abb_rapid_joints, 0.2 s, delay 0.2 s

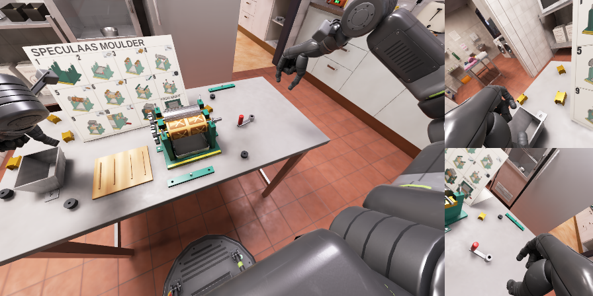R joints 135 81 -104 101 93 -74 11, 484 -434 1012, 0 0 -100, 99 16 0, 23, tips 15 20 125, 15 73 126, 6 44 74, -10 40 66, -21 40 59. L joints 123 43 -118 104 61 -95 124, 569 306 919, 18 11 -98, -44 -88 -18, 27, tips 16 -18 106, 16 -76 107, 6 -44 74, -10 -40 66, -22 -39 60. Torso joints 191. Base. Camera 140 -34 1265, 53 -29 -80, -40 -91 6
T_ROB_R: MoveAbsJ [135.1,81.5,-104.1,100.8,92.6,-74.2,11.1], vmax, fine, tool0;
T_ROB_R: g_MoveTo 23.5;
T_ROB_R: Set_thumb [14.6,20.2,124.6];
T_ROB_R: Set_index [15.1,73.4,125.9];
T_ROB_R: Set_middle [6.4,43.9,73.8];
T_ROB_R: Set_ring [-9.9,40.3,66.2];
T_ROB_R: Set_little [-21.2,39.6,59.1];
T_ROB_L: MoveAbsJ [123.1,42.5,-117.8,103.8,61.2,-95.3,123.7], vmax, fine, tool0;
T_ROB_L: g_MoveTo 27.0;
T_ROB_L: Set_thumb [16.3,-17.9,106.3];
T_ROB_L: Set_index [16.2,-76.3,107.1];
T_ROB_L: Set_middle [6.1,-43.6,74.2];
T_ROB_L: Set_ring [-9.8,-39.9,66.4];
T_ROB_L: Set_little [-21.5,-39.2,60.1];
Set_torso [190.6];
Set_base [0.0,0.0,0.0];

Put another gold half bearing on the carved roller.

T_ROB_R: g_MoveTo 23.7;
T_ROB_R: Set_thumb [14.7,20.2,124.6];
T_ROB_R: Set_index [15.0,73.2,125.9];
T_ROB_R: Set_middle [6.5,44.1,74.2];
T_ROB_R: Set_ring [-9.9,40.0,65.6];
T_ROB_R: Set_little [-21.9,39.7,58.6];
T_ROB_L: MoveAbsJ [119.1,43.6,-117.8,81.0,68.0,-92.2,114.0], vmax, fine, tool0;
T_ROB_L: g_MoveTo 26.6;
T_ROB_L: Set_thumb [16.2,-18.5,106.3];
T_ROB_L: Set_index [16.3,-76.4,107.1];
T_ROB_L: Set_middle [6.1,-43.6,74.3];
T_ROB_L: Set_ring [-9.8,-40.0,66.5];
T_ROB_L: Set_little [-21.3,-39.2,60.2];
